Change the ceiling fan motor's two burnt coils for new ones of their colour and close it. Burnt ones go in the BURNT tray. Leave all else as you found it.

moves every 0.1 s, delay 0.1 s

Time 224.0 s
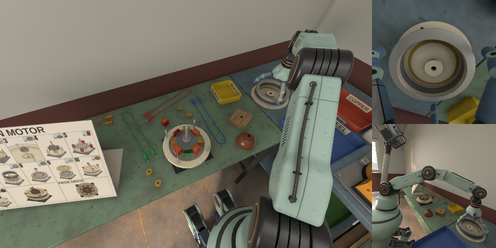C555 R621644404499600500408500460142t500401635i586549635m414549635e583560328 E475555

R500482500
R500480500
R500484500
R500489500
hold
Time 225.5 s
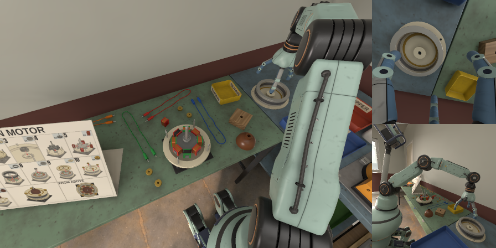C555 R607621397500600501400500491140t500421646i567539647m433539646e574542320 E475555

R457477477499528500500t500505500i490494500m511494500
R456478477499528500500t500510500i490494500m510494500
R456480477499528500500t500510500i490494500m511494500
R455483477499528501500t500509500i490494500m511494500
R453488476499529501500t500508500i490494500m511494500
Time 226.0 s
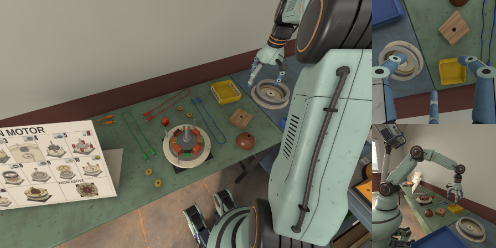C555 R582609385500600501410500543107t500433647i551530647m449529646e559524306 E475555

R453493476500529500500t500508500i490494500m511494500
R453497476500528500500t500509500i490494500m511494500
R452499475499528501500t500509500i490494500m510494500
R452500475499528501500t500510500i490494500m510494500
R453500475499529500500t500510500i490494500m510494500
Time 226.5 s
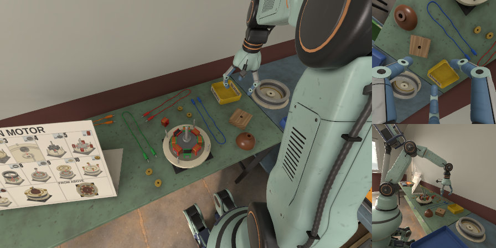C555 R556607372500600501444499583076t500446647i537521647m465521646e548515291 E475555

R452500475499529500500t500510500i491495500m504497500
R452500475500529501500t500512500i495498500m504497500
R452500476500528501500t500512500i496498500m503498500
R452501475499528501500t500512500i498499500
R452503476499529501500t500505499i492495498m508496498
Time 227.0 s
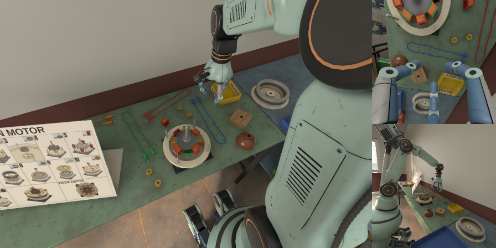C555 R529607358500600501496499600051t500463647i527516647m473516646e543510280 E475555

R453504476500529500500t500518493i475486488m525486488
R452506475500529500500t500508498i492495497m508495497
R453507476500528501500t500500501i507504502m493504502
R453508476500528501500
R453507476500528501500
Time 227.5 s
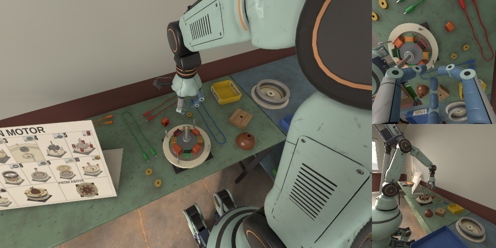C555 R502610345500600501548499588031t500473645i519511644m481511644e539509276 E475555

R458506479499525501500
R465505483499521501500
R475504488500516501500
R485503492500510501500
R493501496
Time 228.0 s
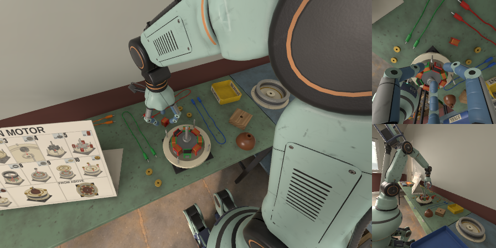C555 R483613336500600501578500563045t500470646i526515646m474515646e535511277 E475555

hold
R500500500500500500500
hold
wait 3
R500504500t500504499i495497499m504497499
R500508500t500517494i479488491m521488491
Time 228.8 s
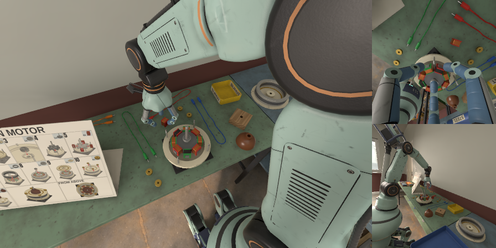C555 R482613335500600500579500561044t500470646i526515646m474515646e534511277 E475555

R501516500t500508498i491494497m509495497
R501523500500499500500t500519492i477486487m523487487
R500529500t500491504i511506505m489506505
R500530500m488507506
R500527500
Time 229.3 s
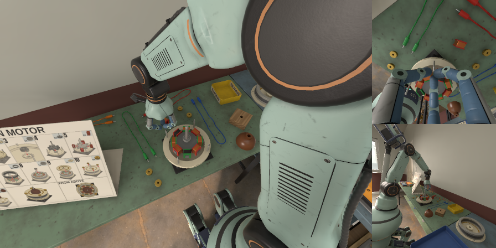C555 R482625335500600500579500562014t500482643i511506641m488507641e531513281 E475555

R500523500
R501516501500502500500
R502510504500505500500
R504506507500510500500
R506503511500515500500
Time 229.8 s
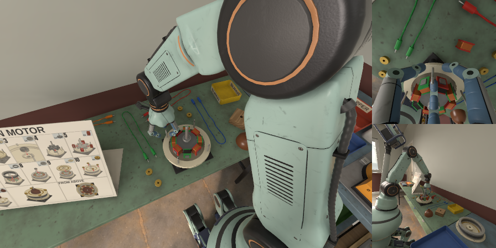C555 R483634336500600500582500558039t500472647i524513646m476513646e527516286 E475555

R508501514500519500500
R509500515500521500500m500502500
R510500512501518500500
R508500509501514500500m500503500
R505497506500509500500
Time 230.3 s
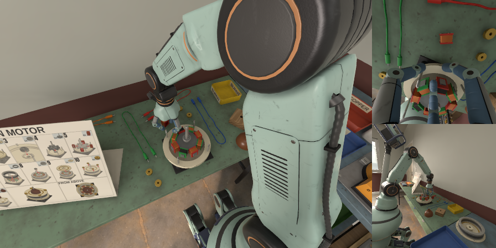C555 R488635343500600500596500527039t500472647i524513646m476512646e528517288 E475555

R502494503
R500488500
R500483499499500499500m500499500
R502478499496502498500
R504476499492504497500
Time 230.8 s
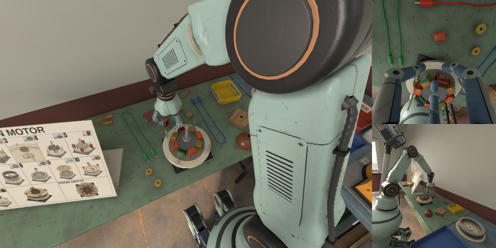C555 R488630344500600499598500521040t500472647i524513646m476515646e529516287 E475555

R507479499488508494500
R511485498485511491500
R513494498484512489500
R514502498484512489500
R512508498485511489500
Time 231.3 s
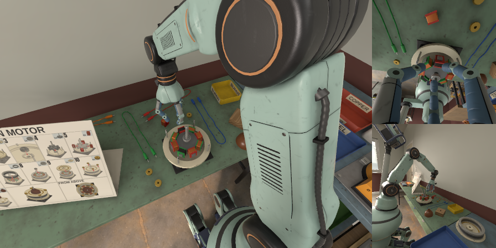C555 R494621342511596473599489504039t500472647i524513646m476514646e528519292 E475555

R509512498488509490500
R506511499492506493500
R504507499495504495500
R502503499497502497500
R500501500
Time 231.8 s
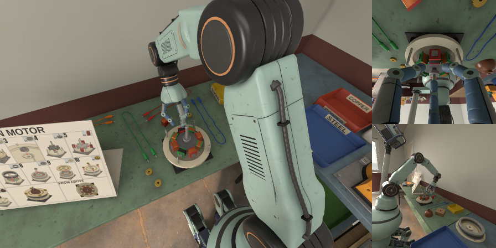C555 R499625341519587455597475494039t500472647i524513646m476514646e524527302 E475555

hold
hold
Ri501501500m508496500
hold
hold
Rm503498500
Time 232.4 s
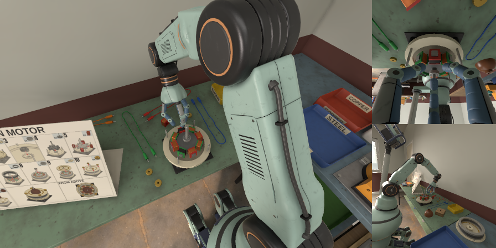C555 R499625341520587454597475494036t500472647i525514646m482511646e523528303 E475555

hold
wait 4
R501504499
R502509498500501500500
R503514496
R503517495
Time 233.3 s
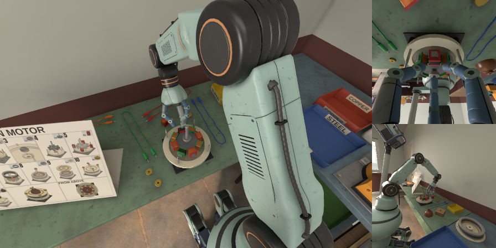C555 R499626340519587454597475494034t500472647i525514647m484510646e523528303 E475555

R503515495
R502512496
R501508497
R501505498
hold
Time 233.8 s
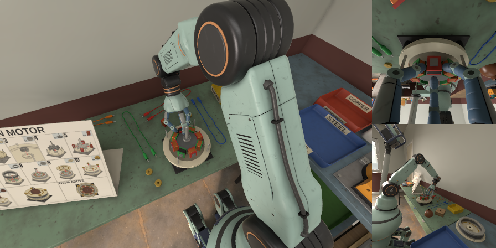C555 R500634338519587454597475493034t500472647i525514647m484510646e523529305 E475555

hold
hold
Rt500505500i493496500
hold
hold
Rt500503499i495497499
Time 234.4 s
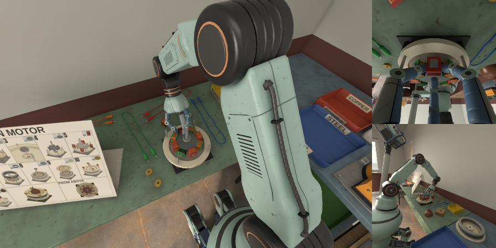C555 R500635338519587454597475493029t500475647i521512647m484510646e523529305 E475555

Rt500504499i494495499
Rt500506498i492494498
Rt500507498i491492497
Rt500508497i490491495
Rt500509497i489490494
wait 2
R499500501
R499500502
R498500505
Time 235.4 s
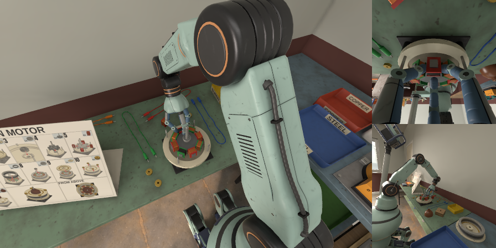C555 R500635338519587454597475493027t500477647i518512647m484510646e522530305 E475555

R497500508
R496500509
R495499510
R495498511
R495496512
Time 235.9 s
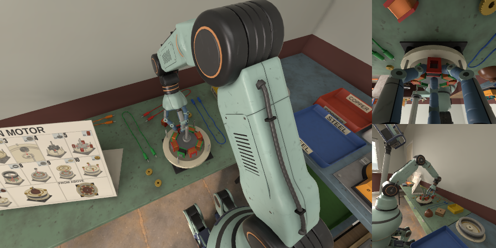C555 R499635342519587454597475493027t500477647i518513647m484510646e521532307 E475555

R496489510
R497481508
R500474507
R504471508500498501500
R512475513501495501500
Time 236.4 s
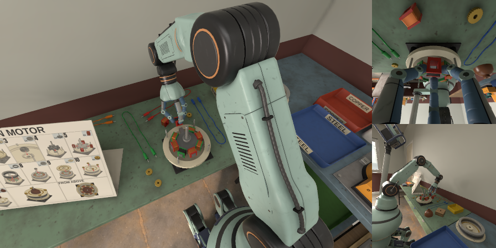C555 R497627347519587454597475493027t500477647i517513647m484510646e522532308 E475555

R521482518501492501500
R530490525502488501500
R538495532502485501500
R541499534502484501500
R542500535501484501500
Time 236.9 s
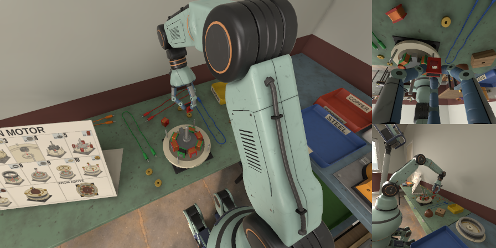C555 R510618359525589461597478510027t500477647i517513647m483510646e526531308 E475555

R542501535501483501500
R542501535501483500500
R541501535501483499500
R541502535501483499500
R541506534501483499500
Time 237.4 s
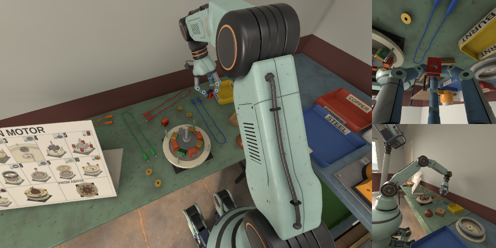C555 R534618378534589471589478539027t500477647i517513647m483510646e533536315 E475555

R541510534501483498500
R540515533500484498500
R538519532499484498500
R533520529500485498500
R528518524500487497500
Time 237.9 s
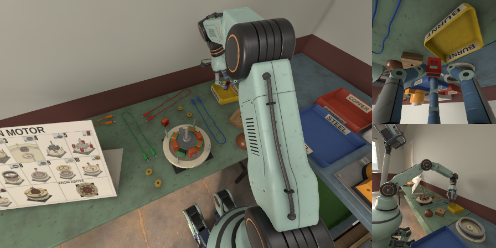C555 R557624396544588482573477565027t500477647i517513647m483510646e539544324 E475555

R521513517500491498500
R512508511500494499500
R506504505
hold
hold
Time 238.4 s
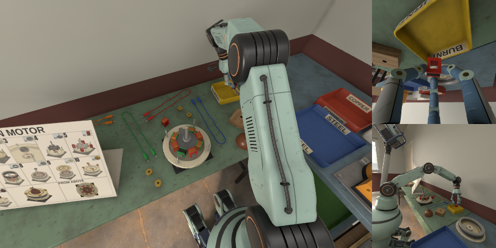C555 R568631404548587488562476575026t500477647i517513647m483510646e542550328 E475555

hold
hold
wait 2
R499503500499498500500
R498507499498496499500
R497514498497495499500
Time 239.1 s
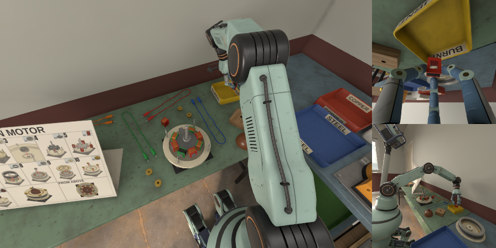C555 R567632404549587489560476576026t500477647i517513647m483510646e542550328 E475555

R498519498497494499500
R499522499498496500500
R499522499499498500500
R499518500
R499513500
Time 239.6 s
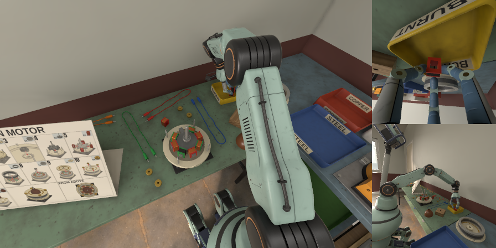C555 R567642403551586489554478581026t500477647i517513647m483510646e541554330 E475555

R500508500
R500504500
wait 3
Rt500501500i501499500
Rt500501500i499500500
Rt500498500i502501500m498501500
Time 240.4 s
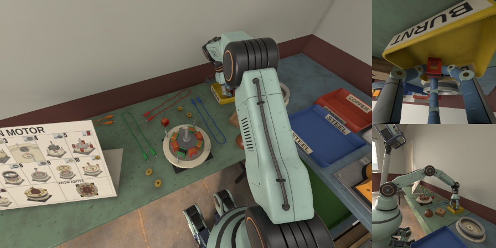C555 R567645403551586489554478581028t500476647i517514647m483510646e541556331 E475555

Rt500496500i503501500m496502500
Rt500492499i508502499m492505500
Ri508501499
Rt500498499i505500499
Ri502499500
Rt500502500
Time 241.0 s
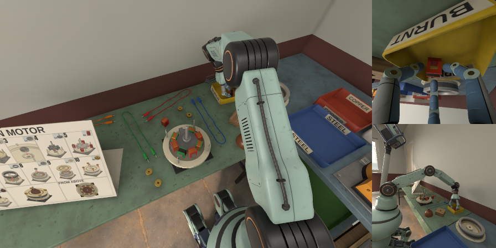C555 R567645403551586489554478581043t500469646i525515646m476514647e541556331 E475555

Rm499500500
hold
R500499500
R500496500
R500492500
R500487500
R500482500
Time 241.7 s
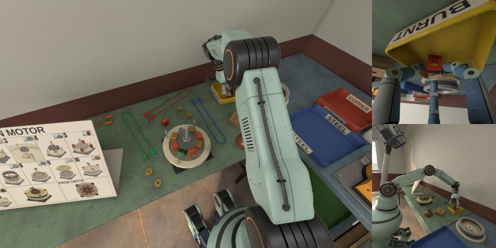C555 R567643403551586489554478581042t500471646i525515647m475514647e541555331 E475555

R500478500
R500476500
R500479500
R500484500
R500490500
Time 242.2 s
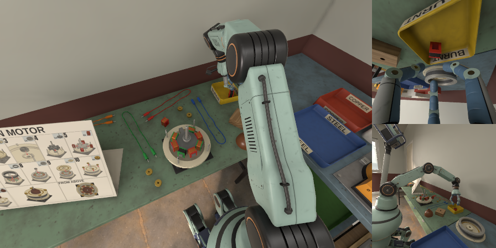C555 R567631403551586489554478581042t500471646i525515647m475514647e541550328 E475555

hold
hold
hold
R497500495500501500500
R493500489500502500500
R486499479500504500500
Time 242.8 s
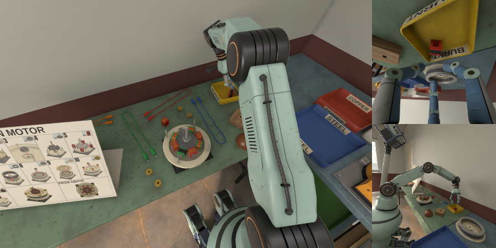C555 R566630402551586489555478581042t500471646i525515647m475514647e541549327 E475555

R480499470500506501500
R475499461501507501500
R471500457501508501500
R468500458501508501500
R465500461500508501500
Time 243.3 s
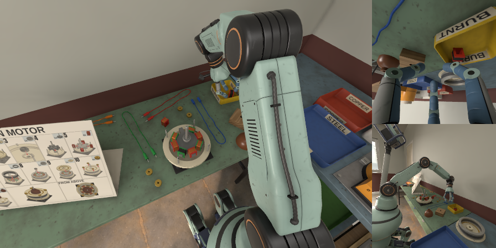C555 R554630385548586485563478574042t500471646i525515647m475514647e536537318 E475555

R461499465500509500500
R457499469500509500500
R454500473500508501500
R452500476500508501500
R452501479500509500500
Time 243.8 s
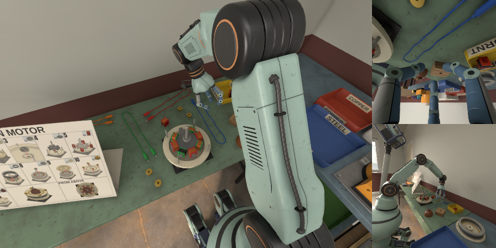C555 R531629367545587479574477563042t500471646i525515647m475514647e529531309 E475555

R450502482500509500500
R450503488501508500500
R449503493501508500500
R448505499500509500500
R448506503500509500500
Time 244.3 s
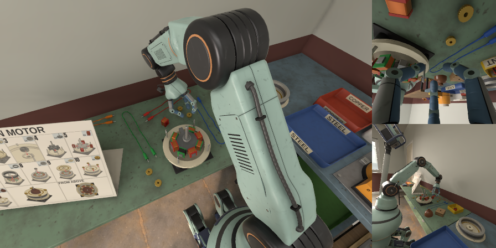C555 R503630359542587474583475551042t500471646i525515647m475514647e517536309 E475555

R453506504500507500500
R459505504500506500500
R472504503500504500500
R483503502500503501500
R492501501
